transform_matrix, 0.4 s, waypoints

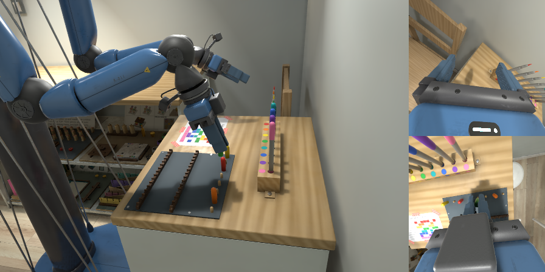R 552 -102 928, 35 1 -94, 1 -100 -1, 11. L 550 309 950, 82 18 -54, 38 -88 29, 94. Base. Camera 676 -674 1273, -24 85 -48, 97 22 -9
right matrix: 0.938 0.007 0.346 0.552 0.004 -1.000 0.010 -0.102 0.346 -0.008 -0.938 0.928; gripper: 0.011
left matrix: 0.424 0.383 0.821 0.550 0.445 -0.877 0.179 0.309 0.789 0.290 -0.542 0.950; gripper: 0.094
base: 0.000 0.000 0.000

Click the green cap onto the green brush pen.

right matrix: 0.939 0.008 0.344 0.596 0.005 -1.000 0.010 0.002 0.344 -0.008 -0.939 1.016; gripper: 0.000
left matrix: 0.424 0.383 0.821 0.551 0.446 -0.877 0.179 0.309 0.788 0.290 -0.543 0.950
